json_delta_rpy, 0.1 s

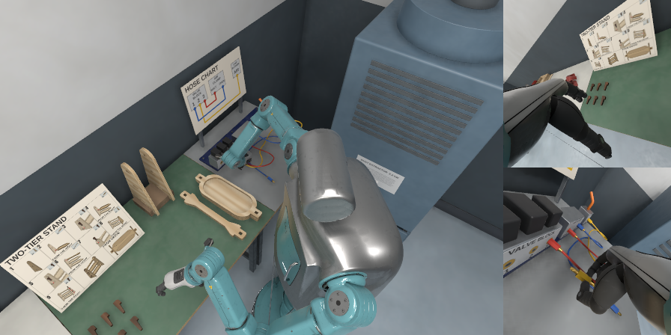R 187 -575 56, -2 -10 -99, -70 -70 9, 1, tips 18 35 106, 19 58 106, 7 45 63. L 469 62 286, 0 0 -100, -100 0 0, 96, tips 15 12 123, 21 -106 124, 4 -106 125. Base. Camera 294 417 1315, -9 -61 -79, -99 15 0

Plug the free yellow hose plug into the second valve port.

{"right": {"position": {"x": 3.2, "y": -3.3, "z": -0.5}, "rotation": {"roll": 0.0, "pitch": 0.0, "yaw": -0.2}, "grip": 0.00}}
